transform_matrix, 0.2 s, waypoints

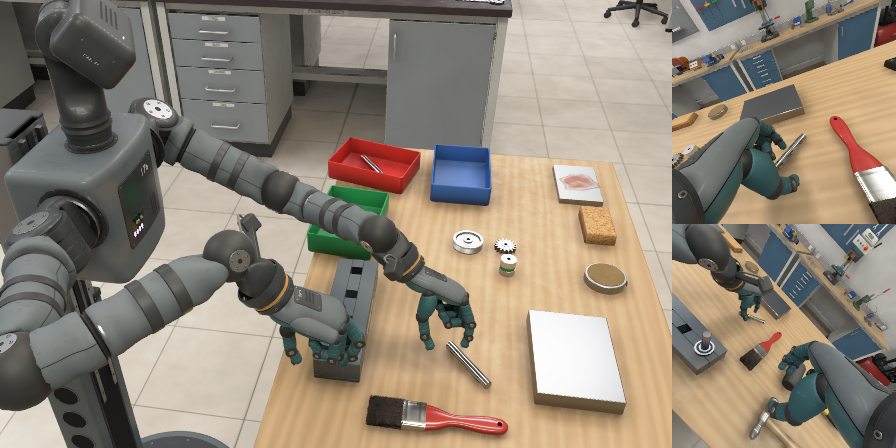R 456 -218 197, -1 1 -100, 97 24 -1, 48, tips 15 15 124, 24 78 125, 6 79 125, -10 40 66, -21 39 59. L 638 -30 62, 12 -30 -95, -98 -17 -8, 27, tips 15 -18 125, 15 -76 126, 6 -43 74, -10 -40 66, -21 -39 60. Camera 589 -852 881, -14 80 -58, 99 16 -1
right matrix: -0.243 0.970 -0.007 0.456 0.970 0.243 0.007 -0.218 0.009 -0.005 -1.000 0.197; gripper: 0.048; thumb: 0.015 0.015 0.124; index: 0.024 0.078 0.125; middle: 0.006 0.079 0.125; ring: -0.010 0.040 0.066; little: -0.021 0.039 0.059
left matrix: 0.134 -0.983 0.125 0.638 -0.939 -0.166 -0.302 -0.030 0.317 -0.077 -0.945 0.062; gripper: 0.027; thumb: 0.015 -0.018 0.125; index: 0.015 -0.076 0.126; middle: 0.006 -0.043 0.074; ring: -0.010 -0.040 0.066; little: -0.021 -0.039 0.060

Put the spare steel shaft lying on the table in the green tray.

right matrix: -0.252 0.968 -0.002 0.455 0.968 0.252 0.010 -0.218 0.010 0.001 -1.000 0.197; gripper: 0.049; thumb: 0.015 0.016 0.124; ring: -0.010 0.040 0.065
left matrix: 0.418 -0.861 0.290 0.661 -0.739 -0.508 -0.443 -0.016 0.529 -0.029 -0.848 0.067; gripper: 0.022; thumb: 0.015 -0.021 0.125; index: 0.014 -0.072 0.125; middle: 0.007 -0.043 0.074; ring: -0.010 -0.041 0.066; little: -0.021 -0.039 0.059
